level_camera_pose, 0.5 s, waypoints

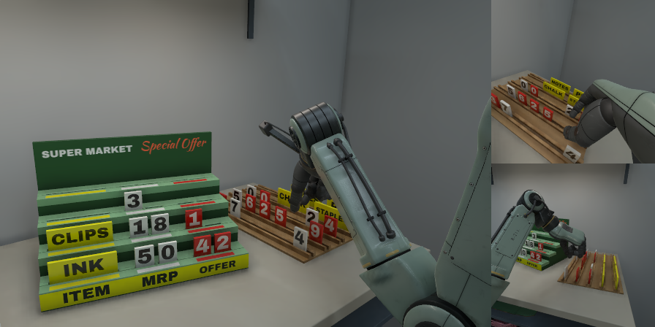R 130 310 813, -23 93 30, 65 -8 76, 10, tips 19 36 148, 21 77 150, 8 53 89, -14 49 79. Base. Camera 416, 1 27 96, 100 -3 0
R533578453477593530565492576010t500500500i500500500m500500500r500500500 B500500500

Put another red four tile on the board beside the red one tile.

R551581459482592535585496553010r500500499
